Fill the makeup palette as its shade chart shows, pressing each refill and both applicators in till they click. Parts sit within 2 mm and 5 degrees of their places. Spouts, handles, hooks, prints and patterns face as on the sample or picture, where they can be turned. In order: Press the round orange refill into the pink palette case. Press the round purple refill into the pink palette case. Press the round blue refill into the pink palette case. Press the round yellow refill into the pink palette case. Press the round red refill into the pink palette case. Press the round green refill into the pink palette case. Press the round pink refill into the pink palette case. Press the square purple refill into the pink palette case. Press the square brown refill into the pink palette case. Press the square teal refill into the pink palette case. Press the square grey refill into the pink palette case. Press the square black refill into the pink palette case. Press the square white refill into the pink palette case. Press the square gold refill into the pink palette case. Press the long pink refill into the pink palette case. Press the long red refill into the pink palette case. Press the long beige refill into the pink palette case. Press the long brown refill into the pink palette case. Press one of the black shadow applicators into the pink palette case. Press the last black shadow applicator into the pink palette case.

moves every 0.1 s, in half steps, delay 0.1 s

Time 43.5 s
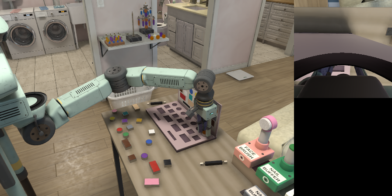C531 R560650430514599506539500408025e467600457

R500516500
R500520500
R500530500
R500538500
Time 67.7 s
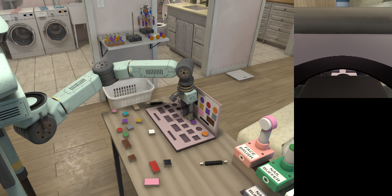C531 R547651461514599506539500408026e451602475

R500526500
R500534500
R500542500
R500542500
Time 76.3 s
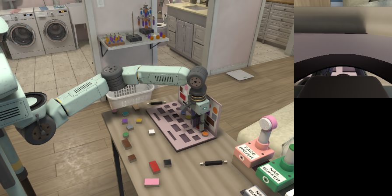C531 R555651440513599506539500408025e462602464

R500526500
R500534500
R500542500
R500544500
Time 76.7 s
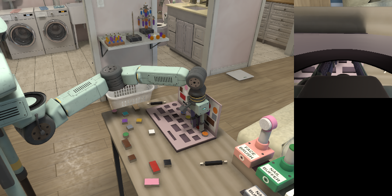C531 R555652440515599506539500408025e462603465

hold
R500542500
hold
R500538500
R500522500
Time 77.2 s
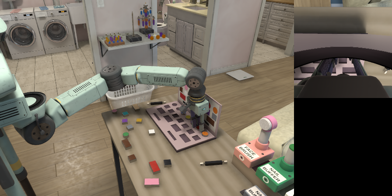C531 R555652440516599507539500408025e461603465

R500504500498500504510
R500500500498500504508
hold
hold
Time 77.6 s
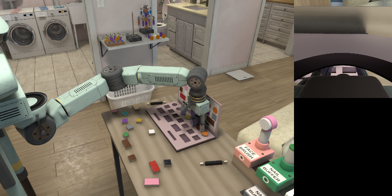C531 R555652440513599506539500408034e462603465

R500496500
R500482500
R498466500
R486460499500494500500
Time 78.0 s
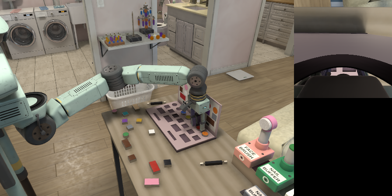C531 R555649440513599506539500408034e462602464

R470464497500488500506
R448478496500482500500
R430492497500478500500
R412500496500476500500
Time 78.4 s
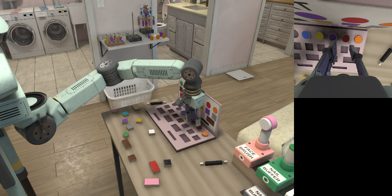C531 R547643439513599507548500412040e458597467

R400500494500476502500
R396500492500476502500
R394500493498476502500
R394502493498476502500
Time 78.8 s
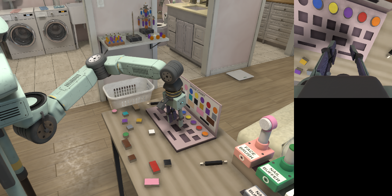C531 R527643438512599510563500422040e444594477

R394500495498474502500
R394500493500474502500
R396502492500476502500
R396502492498476502500
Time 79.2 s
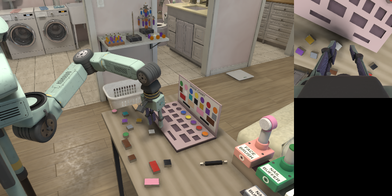C531 R504643437511599512576499435040e429591485

R398504494498476502500
R402510494500474502500
R416514494500476504500
R432520495498478502500
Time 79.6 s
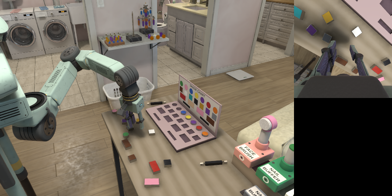C531 R484644435509599513586499449040e414589489

R446524496498480502500
R464524498498484502500
R478522499500488502500
R490514500
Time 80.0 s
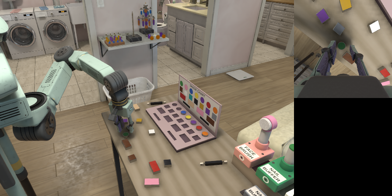C531 R474649435506599513592499461040e406589490

hold
hold
R500510498
R502520498
R502522500
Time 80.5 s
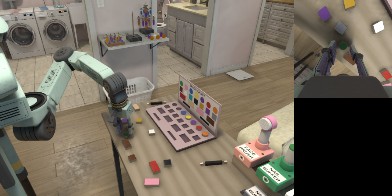C531 R473651435506599514593500463040e405589490

R500516500500500500474
R500508500
R500504500
hold
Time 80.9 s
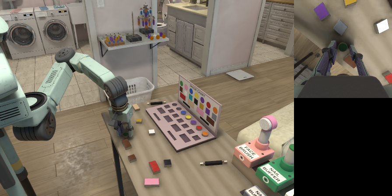C531 R473654435506599514593500462035e406591490

hold
hold
hold
hold
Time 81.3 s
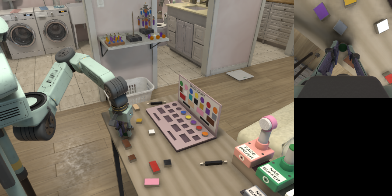C531 R473655435506599514593500462026e406591491

R500484500
R502466502
R510456510500506500500
R521458521500512500500
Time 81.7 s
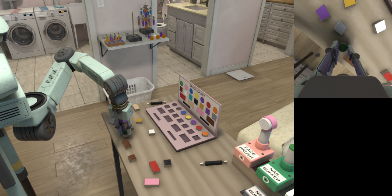C531 R473651435506599514593500462025e406589490

R538466536500518500500
R554474550500522500500
R565486559500524500500
R573496567500524500500
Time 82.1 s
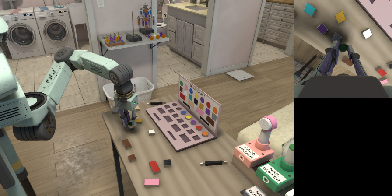C531 R481644442507599513587500451025e406590490

R577500573502526498500
R577500573502524498500
R577500573502524498500
R577502573502524498500
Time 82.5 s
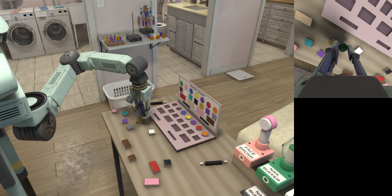C531 R496643456509599511577500437025e411595491

R577502573502524498500
R577500571502524498500
R577500573502524498500
R575502571502524498500
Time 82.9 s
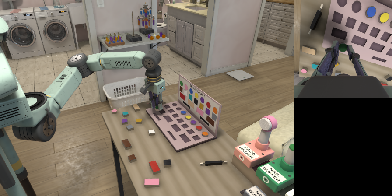C531 R513643472510599509565500424025e420598490

R571504567502524498500
R565508557502524498500
R554514548502524498500
R540520536502522498500
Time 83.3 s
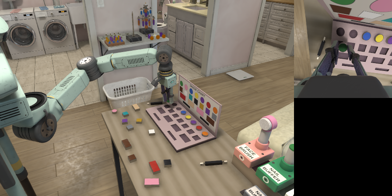C531 R527644486512599507550500414025e431601487

R527522523502516498500
R517522513500510498500
R508514506
hold
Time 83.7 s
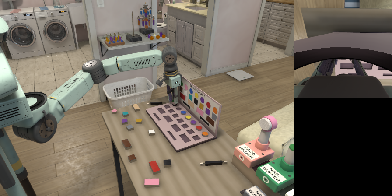C531 R533648491513599505539500408025e436604485

R500500500502500500500
hold
hold
R498504500
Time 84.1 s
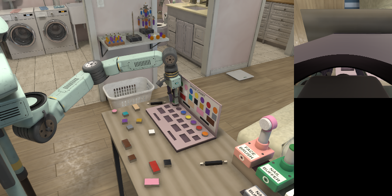C531 R534649492514599506539500408025e436604485

R498506500
R498510500
R500510500
R500512500
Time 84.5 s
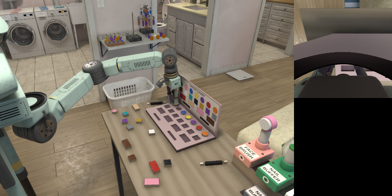C531 R533650492514599506539500408025e436605485

R500514500
R500518500
R500526500
R500534500
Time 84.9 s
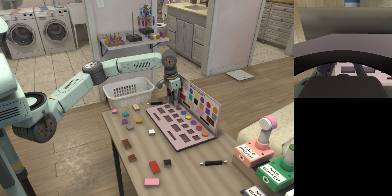C531 R533651492514599506539500408025e436606486

R500542500
R500544500
hold
hold
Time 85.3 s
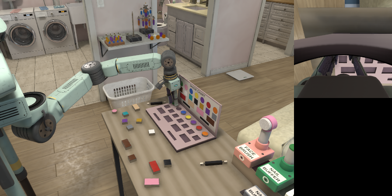C531 R533652492516599507539500408025e435606486

R500522500
R500504500498500504510
R500500500498500504508
hold
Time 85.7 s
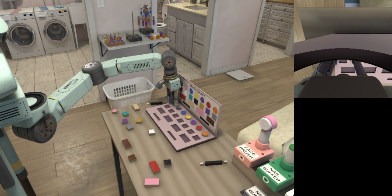C531 R533652492515599506539500408026e435606486

hold
R500496500
R500482500
R498466500
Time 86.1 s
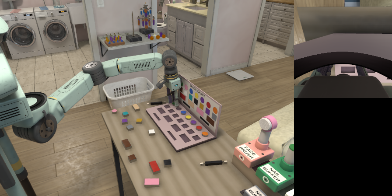C531 R533652492513599506539500408034e436606485

R486460499
R470462497500500500506
R450478494
R434492493
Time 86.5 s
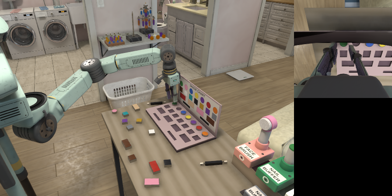C531 R530644491514599506539500408034e433602486

R416500492
R405500488
R399500486e405508524
R399500488e407514520
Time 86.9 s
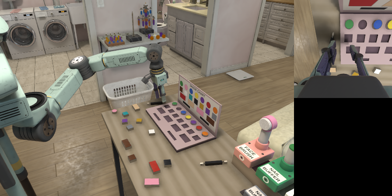C531 R514643489514599506539500408040e417601492

R397502488e405510514
R399502488
R397502488
R399500488
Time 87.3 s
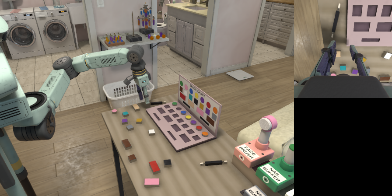C531 R492643487514599507539501408040e396603495

R399502488
R401504488
R405510488
R417514490
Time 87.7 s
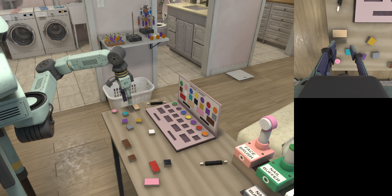C531 R471643484514599507539500408040e376605493

R434520491
R450522494
R466524497
R480522499
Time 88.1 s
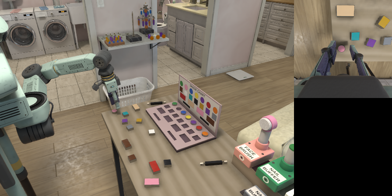C531 R457647482514599506539500408040e361610489

R492514498
hold
hold
hold
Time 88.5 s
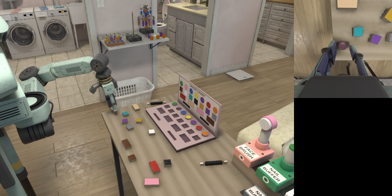C531 R454650482514599506539500408040e359612488

R498512500
R498522500
R498522500
R500516500500500500474
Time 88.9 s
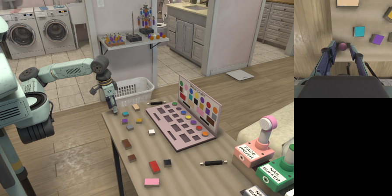C531 R454653482513599506539500408040e358613488

R500510500
hold
R500502500
hold
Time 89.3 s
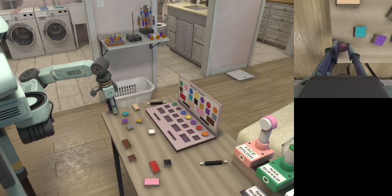C531 R454655482513599506539500408027e358614488

hold
R500484500
R502466500
R514456501
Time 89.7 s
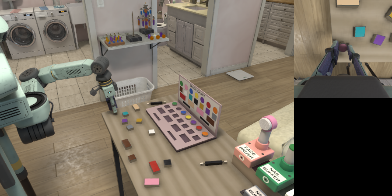C531 R454653482513599506539500408026e358614488

R532458501
R554466500
R572474499
R590486500
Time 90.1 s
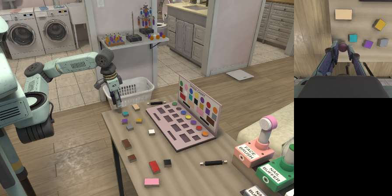C531 R460645482513599506539500408026e365608490

R600494500
R606500499
R606500499
R608500499
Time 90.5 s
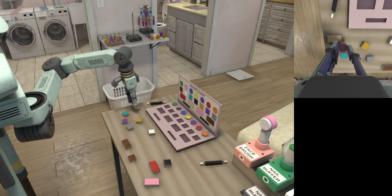C531 R480643482513599505539500408026e386603494

R606500499
R606502497
R606502499
R608500499
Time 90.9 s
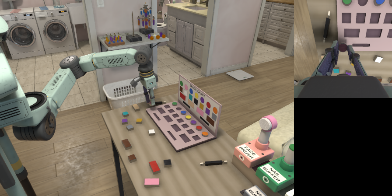C531 R503643482513599505539500408026e408601493

R604500500
R596504500
R588508500
R572514501
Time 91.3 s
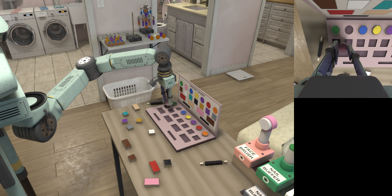C531 R527644481513599505539500408026e429601488

R556522502
R536526502
R520524501
R508514500
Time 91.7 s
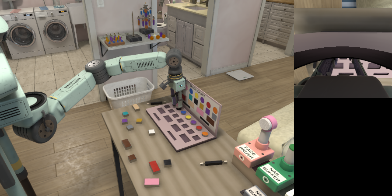C531 R537648481513599506539500408026e440603483

hold
hold
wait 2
R498504500
R498508500
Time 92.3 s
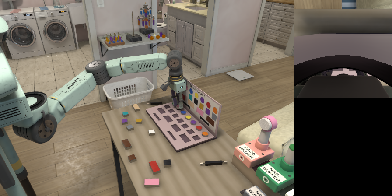C531 R538649481514599506539500408026e441604482

R498510500
R500510500
R500512500
R500514500
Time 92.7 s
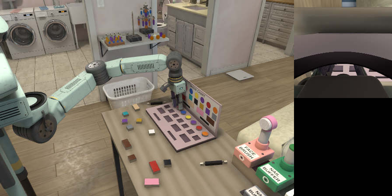C531 R538651481514599506539500408026e440604483

R500518500
R500526500
R500534500
R500542500
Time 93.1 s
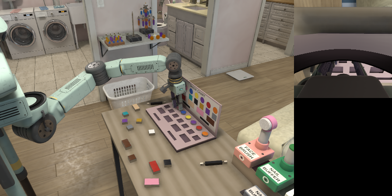C531 R538652481515599506539500408026e440605483

R500542500
hold
hold
R500522500
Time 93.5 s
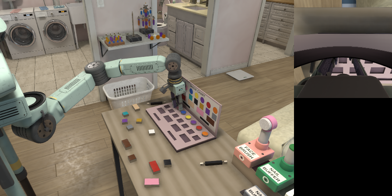C531 R538652481515599507539500408026e440605483

R500504500498500504510
R500500500498500504508
hold
hold
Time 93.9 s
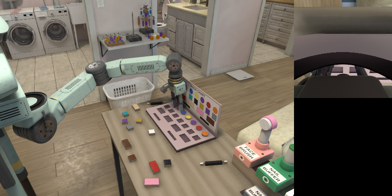C531 R538652481514599506539500408032e440605483

R500498500
R500482500
R498466498
R486458495500502500500
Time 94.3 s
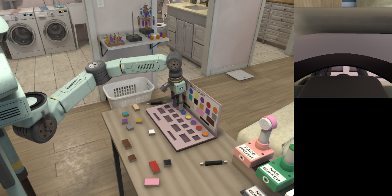C531 R538649481513599506539500408034e440604483

R472464491498506502506
R451478486498508504500
R433492481498508506500
R417500476498508506500
